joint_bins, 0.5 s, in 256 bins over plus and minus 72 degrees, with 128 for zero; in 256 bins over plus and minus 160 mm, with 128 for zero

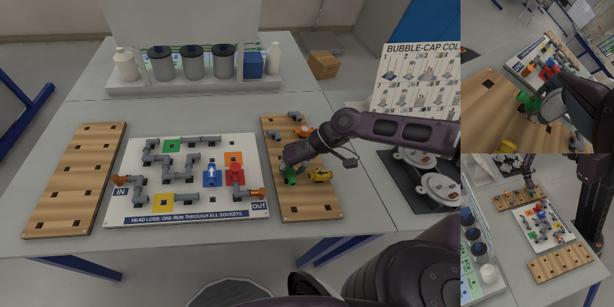R joints 83 83 -108 108 119 -46 -70, 371 -289 51, 0 0 -100, 25 97 0, 19, tips 13 16 104, 13 59 105, 5 37 60, -8 34 53, -18 33 48. Torso joints 644. Base. Head -18 53. Camera 121 -27 559, 58 -19 -79, -31 -95 0

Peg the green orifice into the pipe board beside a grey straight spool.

138 126 138 144 102 130 191 12 128 128 128 128 128 128 128 128 127 128 128 127 128 129 127 128 128 128 128 128 128
